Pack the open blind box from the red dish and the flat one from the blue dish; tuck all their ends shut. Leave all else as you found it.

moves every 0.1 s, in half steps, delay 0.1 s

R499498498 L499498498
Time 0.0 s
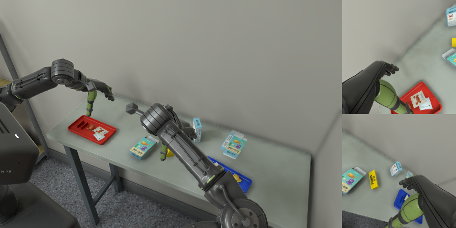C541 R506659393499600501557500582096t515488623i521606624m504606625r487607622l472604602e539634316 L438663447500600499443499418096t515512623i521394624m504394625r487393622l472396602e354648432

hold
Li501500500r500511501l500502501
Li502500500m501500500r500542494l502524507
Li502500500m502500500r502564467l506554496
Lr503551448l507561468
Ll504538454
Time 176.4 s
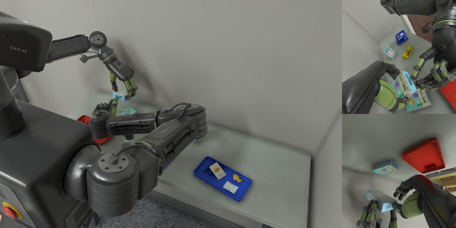C541 R448664455521482596453584526010t516535624i524560625m506561625r490540566l478539559e517630390 L457662466503600492413506550051t516487624i524420625m506421625r490457556l478458551e370619449

R495496487508508497500t499498500
hold
hold
R518502515497500499500
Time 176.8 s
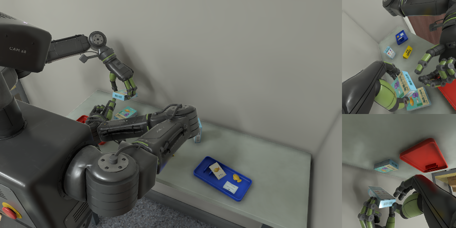C541 R447663453527476593457584534012t516533624i524560625m506561625r490540566l478539559e512633391 L457662466503600492413506549051t516487624i524420625m506421625r490457556l478458551e370619449

R530506530
R523504523
R510500509500500500500
hold
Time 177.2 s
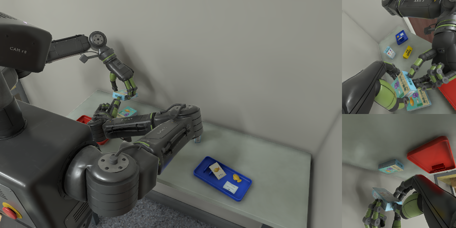C541 R451665457527477593458584534012t515533624i524560625m506561625r490540566l478539559e515632390 L457662466503600492413506549051t516487624i524420625m506421625r490457556l478458551e370619449

hold
R499496492
R495494485t501501500
R484492478
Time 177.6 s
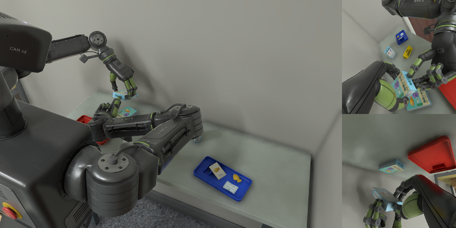C541 R451665457527476593458584534012t515533624i524560625m506561625r490540566l478539559e515632390 L457662466503600492413506549051t516487624i524420625m506421625r490457556l478458551e370619449

R477490477
R481492483
hold
hold
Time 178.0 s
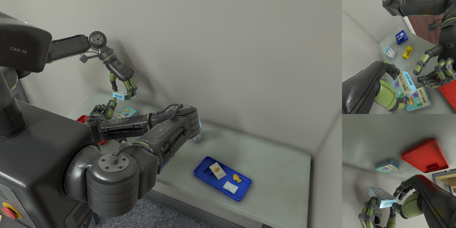C541 R447663453527477593458584533012t515533624i524560625m506561625r490540566l478539559e513633391 L457662466503600492413506549051t516487624i524420625m506421625r490457556l478458551e370619449

hold
R504488482t500490500i500510500m500510500
R506476464499502503500 Lt500483498m500509499
R505472462491504510500
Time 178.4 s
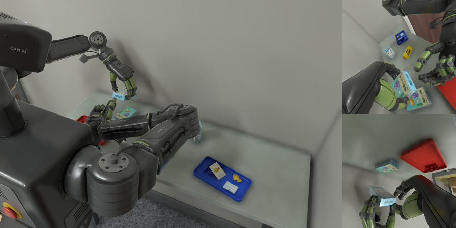C541 R447662451527477593458584533021t515529624i524565625m506565625r490540566l478539559e513633391 L457663466503600492413506549051t516487624i524420625m506421625r490457556l478458551e370619449

R506474468482508519500
R506476476477510525500
R504480482477512525500
R505482483477514525500
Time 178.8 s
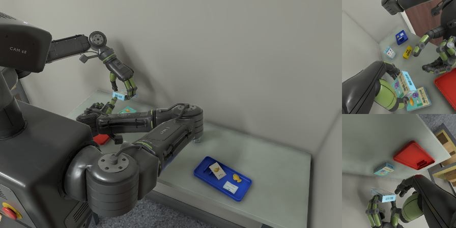C541 R449657445535495594447581524031t515524624i524570625m506571625r490540566l478539559e516632390 L457662466503600492413506549051t515486624i524420625m506421625r490457556l478458551e370619449

R505482483478512527500e507496495
R507482483478512527500e511494494
R507482483478514527500
R507482485478514527500
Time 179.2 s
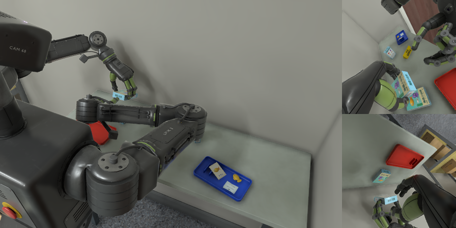C541 R450655441542519589433573516032t515524624i524570625m506571625r490540566l478539559e517631389 L457662466503600492413506549051t515486624i524420625m506421625r490457556l478458551e370619449

R507482485480514528500
R509482484480514528500
R510482486480514526500
R512482487480516526500
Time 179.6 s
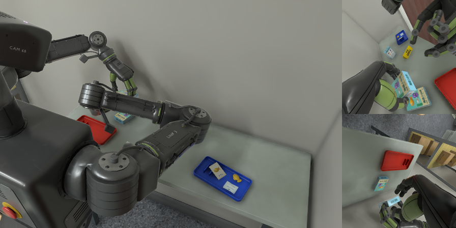C541 R452652438545542579421559513032t515524624i524570625m506571625r490540566l478539559e519632387 L457662466503600492413506549051t515486624i524420625m506421625r490457556l478458551e370619449

R512482487482518528500
R512482487482518528500
R515484488482518528500
R517484489482518528500
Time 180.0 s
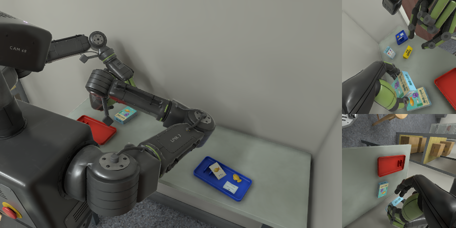C541 R454649435543562566412544517032t515524624i524570625m506571625r490540566l478539559e521633385 L457662466503600492413506549051t515486624i524420625m506421625r490457556l478458551e370619449

R517484489484518527500
R517484489484520525500
R520486491484520525500
R523488492484520527500
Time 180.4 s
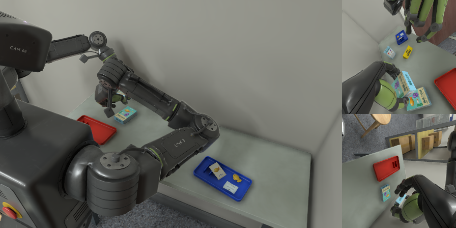C541 R458647433537578550407528525032t515524624i524570625m506571625r490540566l478539559e524635382 L457662466503600492413506549051t515486624i524420625m506421625r490457556l478458551e370619449

R523488494486522526500
R525488497486524526500
R525492497485524524500 L501498496
R525494499487524524500 L501502485501502497500
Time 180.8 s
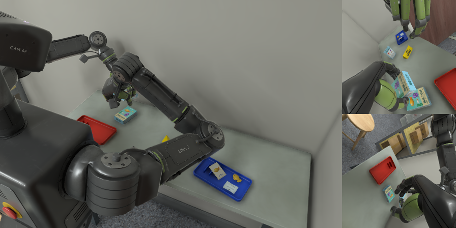C541 R463645431527590535409512539032t515524624i524570625m506571625r490540566l478539559e527638378 L457662466503600492413506549051t515486624i524420625m506421625r490457556l478458551e370619449

R526494501489524523500 L501506472504506494500
R527496503487526524500 L499506468509512488500
R527496503487526524500 L496506472513518483500
R525498504489526523500 L496506472516522479500
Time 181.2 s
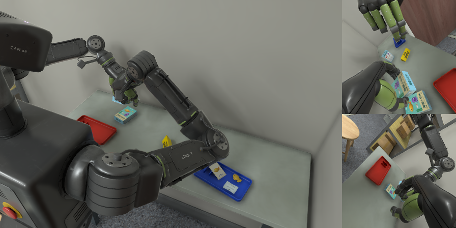C541 R468645432515596522417501555032t515524624i524570625m506571625r490540566l478539559e530641374 L457664461509600496417509555051t515486624i524420625m506421626r490457556l478458551e367621449

R526500508490528520500 L496506472516522479500e475514494
R526502508490528520500 L497506474517522481500e475508494
R526502508490530520500 L497508474517524481500e478516493
R524504508490530519500 L499508473516524479500
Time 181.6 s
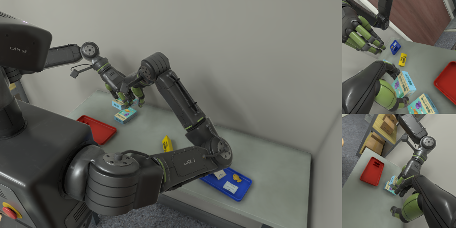C541 R474645433502599512431493572032t515524624i524570625m506571625r490540566l478539559e532644369 L457666456525597506430513570051t515486624i524420625m506421626r490457556l478458551e361624447

R523504511492530518500 L499506473516522479500
R521506511492532518500 L495508474516522479500
R520506510491532516500 L495506474516522479500
R520508510491532516500 L497508474514522480500
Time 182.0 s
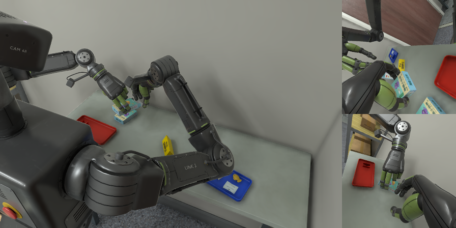C541 R478647436490599506451490587032t515524624i524570625m506571625r490540566l478539559e533647366 L457667450542590512446514583051t515486624i524420625m506421626r490457556l478458551e356629445

R519508512492532513500 L497508474514522480500
R519508512492534513500 L497508475517522481500
R517510511492534513500 L497508475517522481500
R517512511493534511500 L497510474516524479500
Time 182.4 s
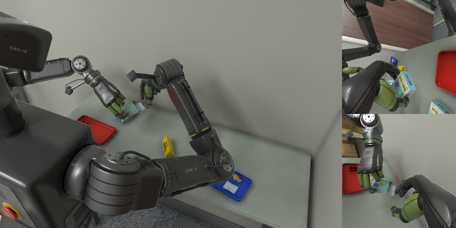C541 R482649438479598503476492597032t515524624i524570625m506571625r490540566l478539559e533649364 L457669445557581514462511592051t515486624i524420625m506421626r490457556l478458551e352634443

R517510511493534509500 L497508475516524479500
R515510512493534509500 L497508475516522479500e488514491
R513512512493536509500 L497508475515520482500
R512512510493536509500 L498508477510516488500
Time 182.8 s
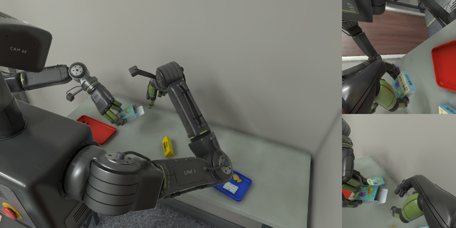C541 R486652442473596504502497600032t515524624i524570625m506571625r490540566l478539559e533651363 L457671440571569512480504598051t515486624i524420625m506421626r490457556l478458551e349638441

R512512510492534507500 L500506481506510494500
R510514511491536505500 L500502487503504497500
R509514512493534505500
R509516514497520503500
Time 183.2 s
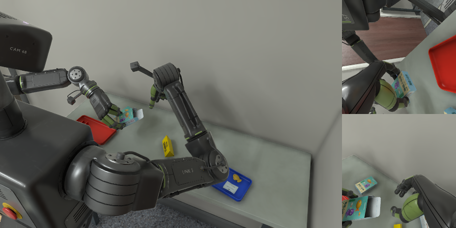C541 R488655444468595506529504596032t515524624i524570625m506571625r490540566l478539559e530653365 L457672437575565511486500599051t515486624i524420625m506421626r490457556l478458551e348640439

R510518516498508501500
R507512508
hold
hold
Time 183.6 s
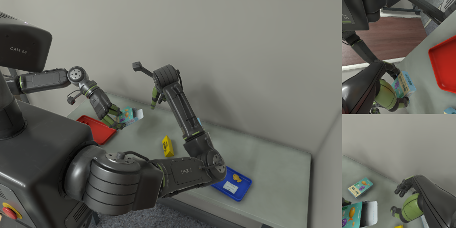C541 R490658447468594506535506593032t515524624i524570625m506571625r490540566l478539559e529654366 L457672437575565510486501599051t515486624i524420625m506421626r490457556l478458551e347640439

R499498498
B500500499
B500499493
B501498480
B502496466
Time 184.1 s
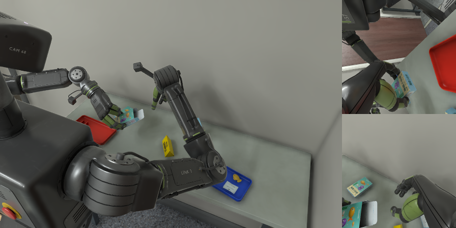C541 R491658446468594507536506593032t515524624i524570625m506571625r490540566l478539559e529654365 L459672436576565509487501599051t515486624i524420625m506421626r490457556l478458551e348640440

B503494453
B503493443
B504492435
B504491430
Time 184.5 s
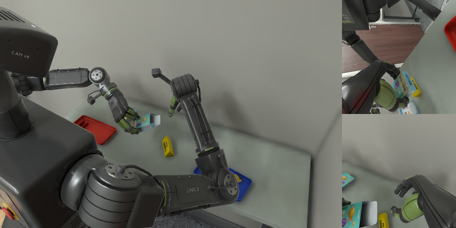C541 R510659434469594511550506586032t515524624i524570625m506571625r490540566l478539559e535654350 L476672430576565498503501600051t515486624i524420625m506421626r490457556l478458551e365640449

B504491428
B503492428
B503492432
B503492439
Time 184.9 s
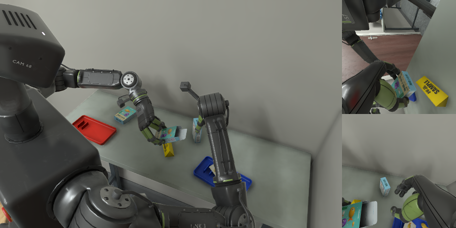C541 R533659412472594518568506573032t515524624i524570625m506571625r490540566l478539559e539654325 L499672415574565481525501597051t515486624i524420625m506421626r490457556l478458551e395640458

B503493448
B503495459
B502497472
B501499486
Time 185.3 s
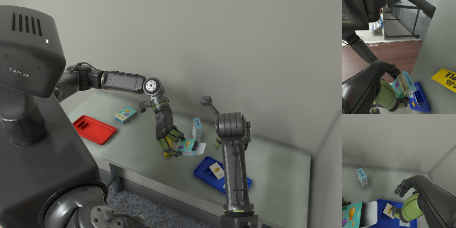C541 R546659394475594522578506562032t515524624i524570625m506571625r490540566l478539559e538654305 L513672402570565471538500592051t515486624i524420625m506421626r490457556l478458551e418640460

Li498507500m500510498
hold
hold
hold
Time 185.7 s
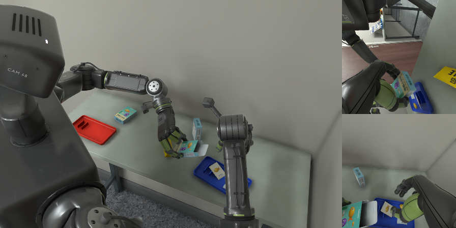C541 R547658393476594522579506561032t515524624i524570625m506571625r490540566l478539559e538654303 L513672401570565469540500592051t515486624i523420626m506421625r490457556l478458551e422640461

L501498497
hold
hold
R497500499
R499514498
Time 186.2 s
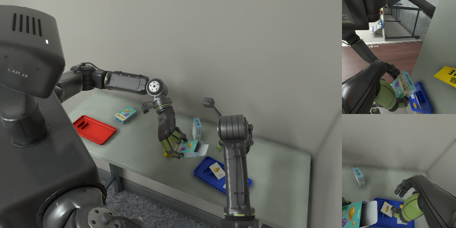C541 R547659393476594522579506561032t515524624i524570625m506571625r490540566l478539559e538654303 L514672401570565469540501592051t515486624i523420626m506421625r490457556l478458551e422640461

R499530498
R499552498
R499568498499502498500
R499576498
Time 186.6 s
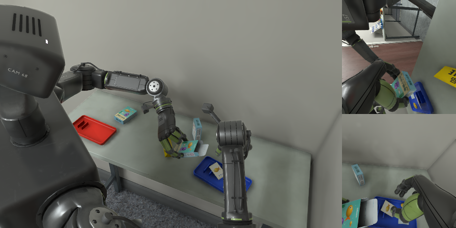C541 R547665393476594522579506561032t515524624i524570625m506571625r490540566l478539559e536657301 L514672401570565469540501592051t515486624i523420626m506421625r490457556l478458551e422640461

R497572499499502498500
R497554499
R499532498
R499514498
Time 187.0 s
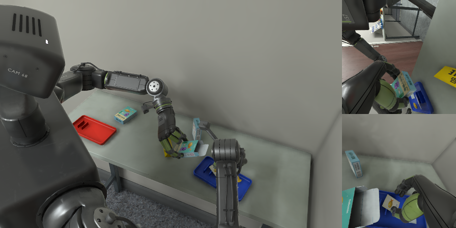C541 R547681393477595522580505560032t515524624i524570625m506571625r490540566l478539559e531663297 L514672401570565469540501592051t515486624i523420626m506421625r490457556l478458551e422640461

hold
hold
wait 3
R498498501
hold
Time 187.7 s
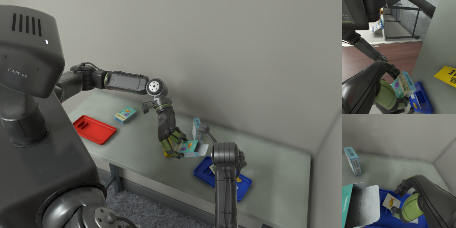C541 R547683393477595522580505560032t515524624i524570625m506571625r490540566l478539559e530664296 L514672401570565470540501592051t515486624i523420626m506421625r490457556l478458551e422640461

hold
Lt499483498i500507499m500509497
hold
R499500498
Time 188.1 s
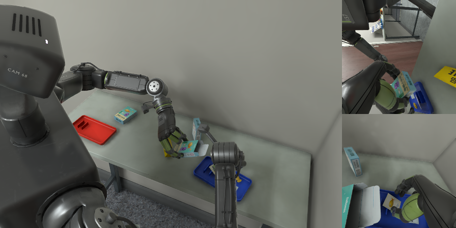C541 R547683393477595522580505560032t515524624i524570625m506571625r490540566l478539559e530664297 L514672401570565469540501592051t515487624i523420626m506421625r490457556l478458551e422640461

R502510495
R505522490497500499500
R502524493
R498520501
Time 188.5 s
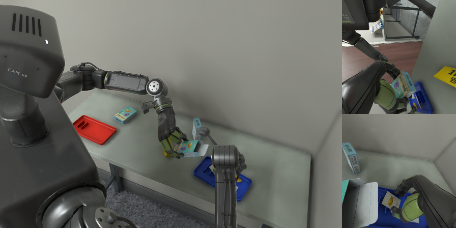C541 R548686392478595521580506560032t515524624i524570625m506571625r490540566l478539559e530665296 L514672401570565469540501592051t514487624i523420626m506421625r490457556l478458551e422640461

R494516502
R494510502 Lt502482497
hold
hold
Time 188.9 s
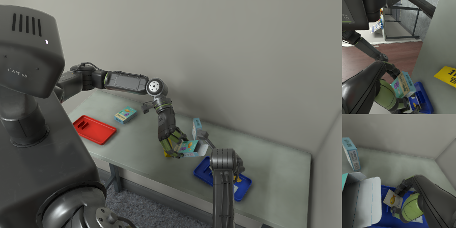C541 R547690393478595521580506560032t515524624i524570625m506571625r490540566l478539559e528666295 L514672401570565469540501592051t514486624i523420626m506420625r490457556l478458551e422640461

R499498498t500505500i500495500m500495500
hold
Ri500495500m500495500
Rt500499500i500495500m500499500
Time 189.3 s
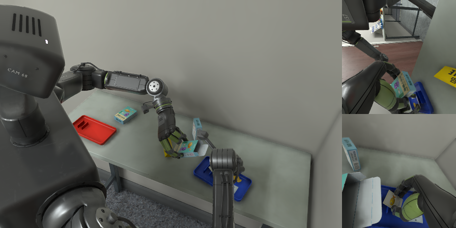C541 R547690393478595521580506560025t515527624i524566625m506567626r490540566l478539559e528666295 L514672401570565469540501592051t514486624i523420626m506420625r490457556l478458551e422640461

Ri500495500
Ri500494500
Rt500504499i499499499m500497499r500500499
Rt500506499i499500499r500500497l501501498
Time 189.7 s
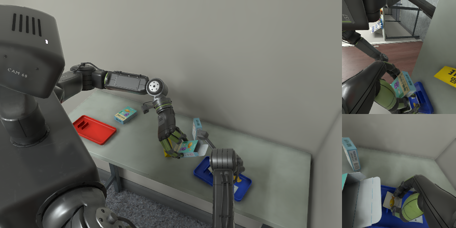C541 R547690393478595521580506560024t515525624i524561626m506567626r490540566l478539559e528666295 L514672401570565469540501592051t514486624i523420626m506420625r490457556l478458551e422640461

hold
R499498498r500500497l501500497
Rl500500498
Rr500501498
hold
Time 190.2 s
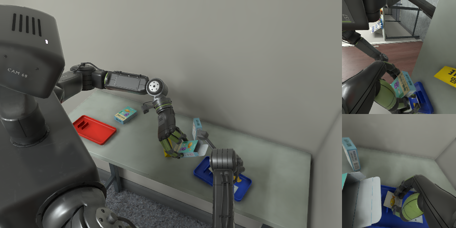C541 R547690393478595521580506560021t514528624i524564625m506564625r490540562l479540556e528666295 L514672401570565469540501592051t514486624i523420626m506420625r490457556l478458551e422640461

Lt502483498m500510498
R499496498
R499492498
R499490498
R497488499
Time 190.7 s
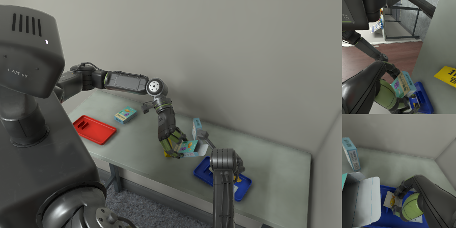C541 R547689393478595521580506560021t514528624i524564625m506564625r490541561l479540556e529666295 L514672401570565469540501592051t515486624i523420626m506420625r490457556l478458551e422640461

R497482499
R500478500
R500474500
R497474499
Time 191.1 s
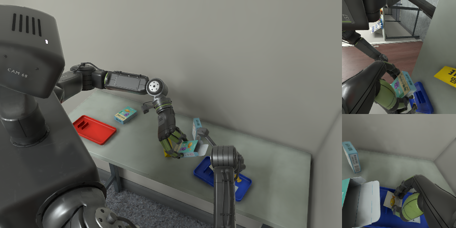C541 R547686393478595521580506560021t514528624i524564625m506564625r490541561l479540556e529665296 L514672401570565469540501592051t515486624i523420626m506420625r490457556l478458551e422640461

R497482499
hold
R499498498
hold
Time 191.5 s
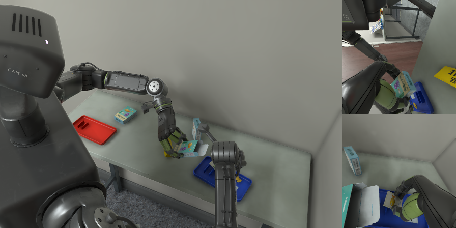C541 R547683393478595521580506560021t514528624i524564625m506564625r490541561l479540556e530664297 L514672401570565469540501592051t515486624i523420626m506420625r490457556l478458551e422640461

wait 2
R497482499499500498500
R496464499498498494500
R492454501493492488500
R488454502486484479500
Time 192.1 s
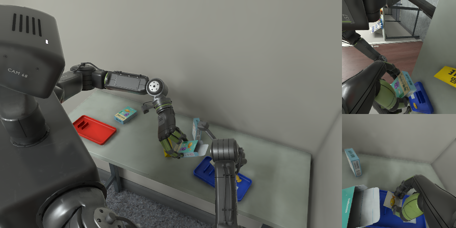C541 R547679393479596520580505560021t514528624i524564625m506564625r490541561l479540556e531663298 L514672401570565469540501592051t515486624i523420626m506420625r490457556l478458551e422640461

R486452503483482476500
R484454504485482476500
R482456502485482476500e521462529
R479456501485482476500
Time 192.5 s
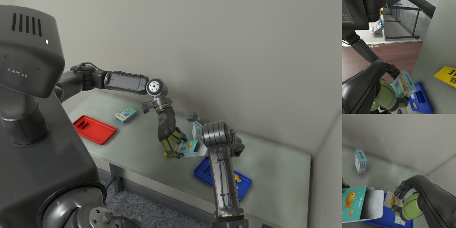C541 R545670393494600508572499570021t514528624i524564625m506564625r490541561l479540556e536656304 L514672401570565469540501592051t515486624i523420626m506420625r490457556l478458551e422640461

R477456502485482476500
R476458504483482476500
R474460505483482476500
R472462504485482476500 Lt500483497i500507499
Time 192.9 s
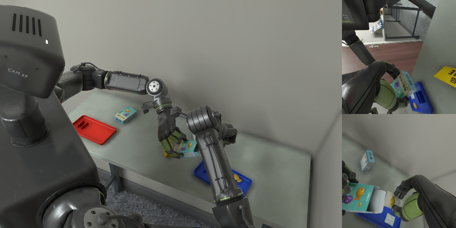C541 R541661394513599496561496579021t514528624i524564625m506564625r490541561l479540556e539648311 L514672401570565469540501592051t515486624i523420626m506420625r490457556l478458551e422640461

R467466503485482476500
R465472504486484478500
R470490505491490486500
R477506502496496495500
